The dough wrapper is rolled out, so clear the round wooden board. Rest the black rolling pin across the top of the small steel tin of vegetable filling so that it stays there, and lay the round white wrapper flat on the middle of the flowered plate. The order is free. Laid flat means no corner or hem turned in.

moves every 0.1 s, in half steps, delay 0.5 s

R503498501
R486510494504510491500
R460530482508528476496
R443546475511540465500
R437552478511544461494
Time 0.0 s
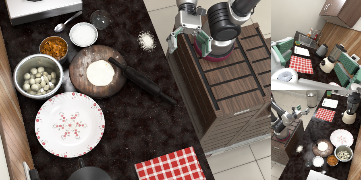C567 R567823424502507400402478496112

R439554482512544458500
R443558484512546458500
R448560486510546459500
R453562491510546459496
R457564495511546461500
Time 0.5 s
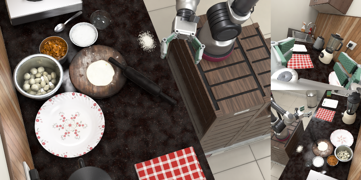C567 R556832420482515403402499518106

R463564499510548463500
R471566504511550465500
R476568510511550465496
R482566514513550469500
R488564515514552470500
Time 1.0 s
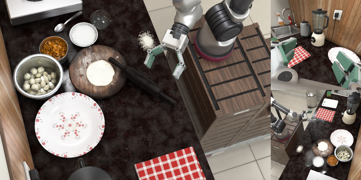C567 R543846417458533415419528551102

R495560521514554475500
R500558527516554478496
R507552530518556482500
R513548534518556486500
R519540537520556492500
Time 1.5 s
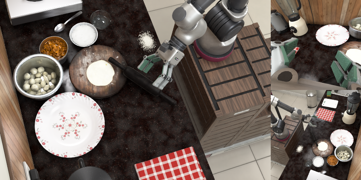C567 R536863418440556442459540582098

R522532538523556497496
R526526538525556501500
R529522539527554504500
R522514529522540507500
R512506514511520503500
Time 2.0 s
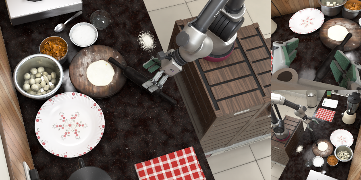C567 R536878426432572483509531595094

hold
hold
hold
hold
hold
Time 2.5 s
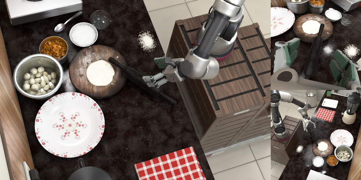C567 R542884434433569526548514587090

R503496501
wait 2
R501504502501500502489
R492540502502502504500
R483578502502502504479
R472594503
R470586507501500502491
R471570508
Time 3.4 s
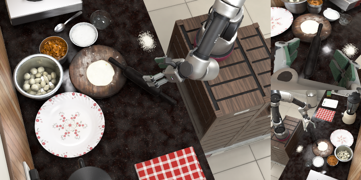C567 R542884434433570527549514586090

R477554507
R487528505
R496508502
hold
hold
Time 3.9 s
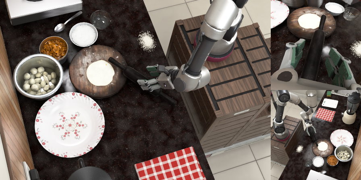C567 R536902435432568529550513586066

R503498501
R503498501500500500488
R501500502
R501502502500500500464
hold
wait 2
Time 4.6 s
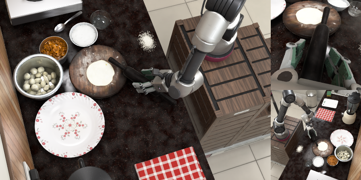C567 R533910436432568528549514586066

hold
hold
R500490500
R495462503497502495500
R486432507495504491500
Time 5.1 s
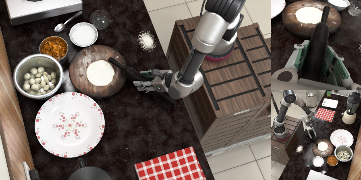C567 R533910436432568528549513586045

R472414512490504485500
R460416514488502481500
R438424520490500480500
R422438527493500486500
R405456533497500490500
R397472537501498493500
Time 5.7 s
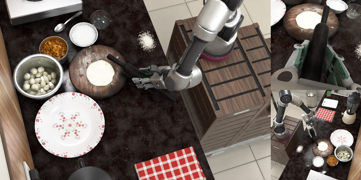C567 R530900437437573527552513585045

R393480537504498494500
R393482537504496495500
R393482537505492497500
R391482538506490499500
R393482537504490500500
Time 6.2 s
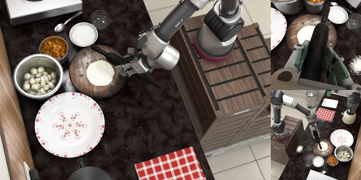C567 R511887443447582523554511584045

R393484537504488500500
R392484535505486502500
R392486535506484504500
R394496534506484504500
R398510534506486504500
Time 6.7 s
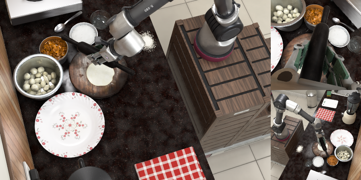C567 R482883453450583524549505587045

R412534529504490503500
R429548523502494504500
R459536512
R489512501501498502500
R504496495
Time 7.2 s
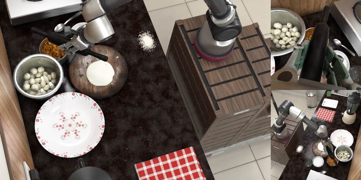C567 R454881462447582521538501592045

hold
hold
hold
hold
R504494495
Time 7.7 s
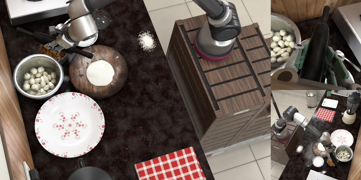C567 R441888467445581520535500594045

hold
hold
hold
R499510503
R496524506
R496534509
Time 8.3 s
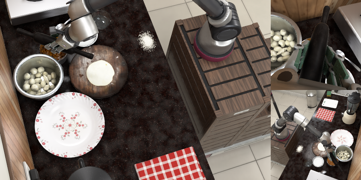C567 R441889466445581520535500594045

R496528509
R499516507
hold
hold
hold
hold
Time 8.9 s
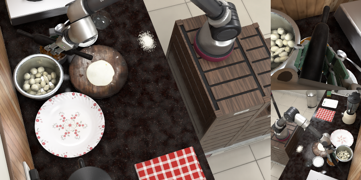C567 R440894467445581520535500594045

hold
hold
hold
hold
hold
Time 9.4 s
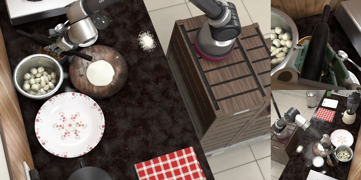C567 R440895468444581520534501594045

hold
hold
hold
hold
hold
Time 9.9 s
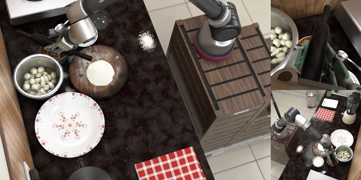C567 R440895468444581520535501594045

hold
hold
hold
hold
hold
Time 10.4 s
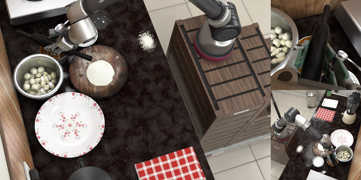C567 R440895468444581520535501594045

hold
hold
hold
hold
hold
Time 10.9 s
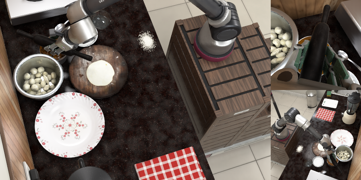C567 R440895468444581520534501594045

hold
hold
hold
hold
hold
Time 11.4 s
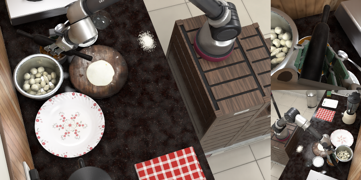C567 R440895468444581520534501594045

hold
hold
hold
hold
hold
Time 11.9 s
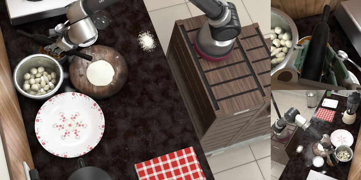C567 R440895468444581520534501594045

hold
hold
hold
hold
R502500499502500499513
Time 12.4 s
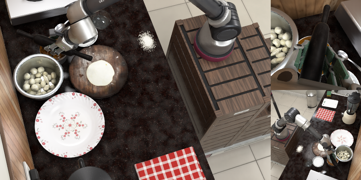C567 R440895468444581520535501594045

R502502499
hold
hold
hold
R508476498
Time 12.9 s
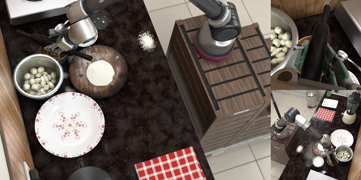C567 R440895468444581520535501594045

R517446494
R532422488
R549416482500500500496
R561428475506492499500
R568448470518478495492
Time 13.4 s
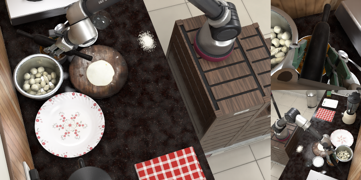C567 R440896468445581521535500594058

R569470469528466493500
R568484470534460492494
R564494472537458493500
R560498472536456491496
R560500472536456491500
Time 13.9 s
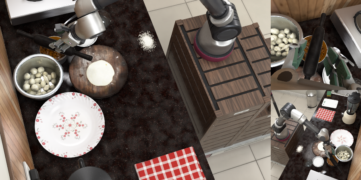C567 R449880464444580521533499595058

R560504472536458491496
R560508472536458491500
R558512473536458491496
R558512473536458491500
R558516473536458491496
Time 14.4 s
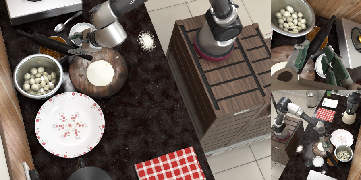C567 R465876457441577524498469595042

R556518474536456491500
R554522474536456491497
R554522474536458491500
R553524475536458491500
R541518484525468492500
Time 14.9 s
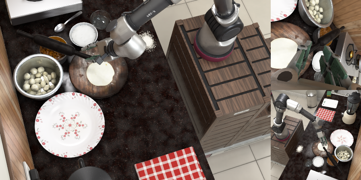C567 R480879450437574525462443573034

R521508494512486496500
R506500499
hold
R500498500499500498500
hold
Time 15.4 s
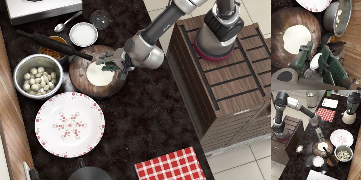C567 R494885443433571523436429531027

R501496502500500500500
R503496501
hold
hold
hold
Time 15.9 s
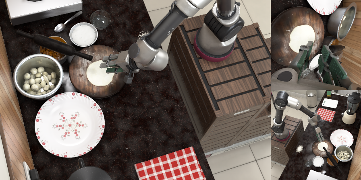C567 R497887442433571522433429523027

hold
hold
hold
hold
hold
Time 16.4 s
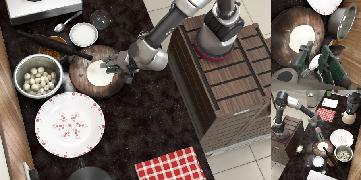C567 R497887442433571522433429523027

hold
hold
hold
hold
hold
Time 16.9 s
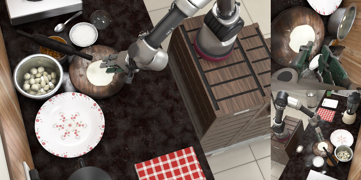C567 R497887442433571522433429523027

hold
hold
hold
hold
hold
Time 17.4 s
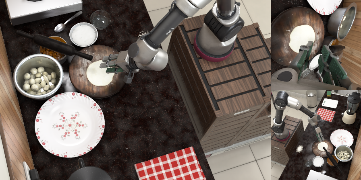C567 R497887442433571522433429523027

hold
hold
hold
hold
hold
